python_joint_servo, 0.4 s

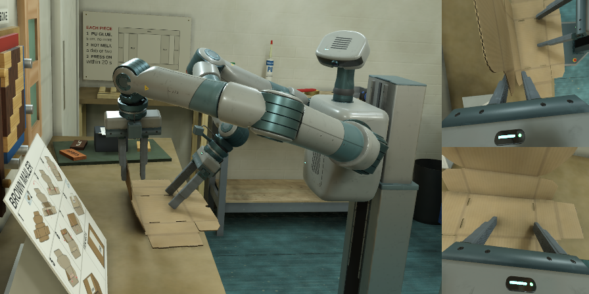R joints 114 -3 -111 112 66 -78 119, 576 117 19, 65 3 -76, 4 -100 0, 103. L joints 115 41 -105 72 120 -91 -52, 687 292 142, -2 -25 -97, -99 -11 5, 35. Torso joints 558. Base. Camera 674 1583 551, -15 -96 -25, -99 14 6
right.servo_j([1.992, -0.051, -1.932, 1.962, 1.153, -1.354, 2.078])
right.gripper.move(0.103)
left.servo_j([2.008, 0.709, -1.836, 1.257, 2.098, -1.586, -0.916])
left.gripper.move(0.035)
torso.move(0.558)
base.move(0.000, 0.000, 0.000)

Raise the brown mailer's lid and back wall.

right.servo_j([2.000, -0.013, -1.924, 1.982, 1.153, -1.308, 2.004])
right.gripper.move(0.104)
left.servo_j([2.060, 0.860, -1.874, 1.381, 2.082, -1.627, -0.850])
left.gripper.move(0.000)
torso.move(0.557)
